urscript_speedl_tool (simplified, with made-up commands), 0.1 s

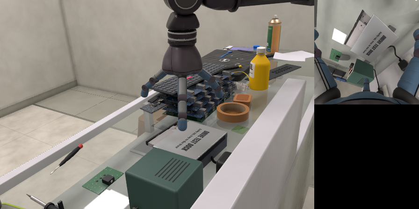R 37 277 601, -4 100 3, 83 5 -56, 142, tips 0 -106 130, 91 53 132, -92 53 131. Camera 400, -3 40 92, 100 7 0

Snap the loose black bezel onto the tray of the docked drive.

speedl(in_tool([0.000, -0.005, -0.100, 0.00, 0.00, 0.00]), a=5)
rq_move(0)
set_thumb([0.000, 0.000, 0.000])
set_index([0.000, 0.000, 0.000])
set_middle([0.000, 0.000, 0.000])
